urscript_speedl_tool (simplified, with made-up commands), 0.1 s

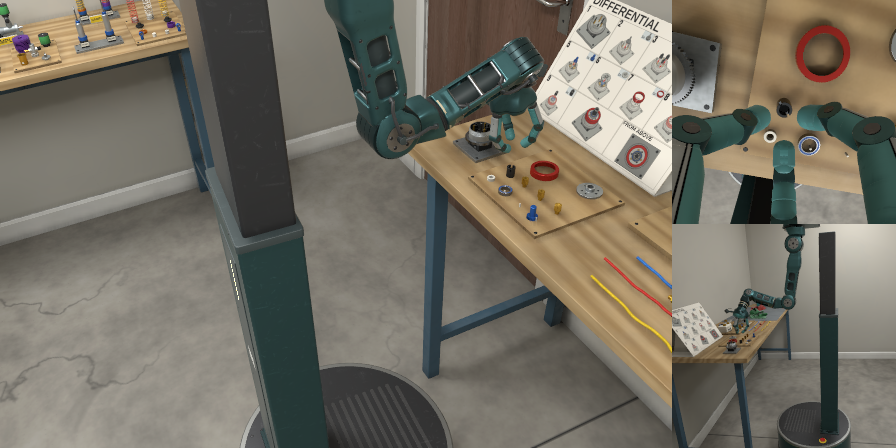R 320 743 1173, 18 98 10, 14 7 -99, 25, tips 0 -21 152, 18 10 152, -18 11 152. Base. Camera 830, -4 63 78, 100 6 0

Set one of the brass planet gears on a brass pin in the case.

speedl(in_tool([0.057, 0.203, 0.015, 0.02, 0.27, 0.61]), a=5)
rq_move(211)
set_thumb([0.000, 0.000, 0.000])
set_index([0.000, 0.000, 0.000])
set_middle([0.000, 0.000, 0.000])
set_base([0.000, 0.000, 0.00])
